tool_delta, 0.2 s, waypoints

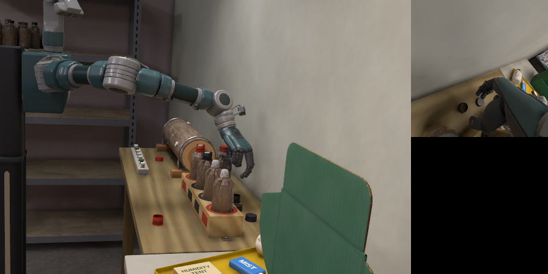R 129 383 1407, -6 100 7, 72 10 -69, 48, tips 15 15 124, 24 78 125, 7 78 125, -10 40 66, -22 40 59. Base. Camera 489, 1 20 98, 100 -7 0

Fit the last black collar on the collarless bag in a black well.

R503507535501497487499t499500500i500500500m500500500r500500500l501499501 B500499500
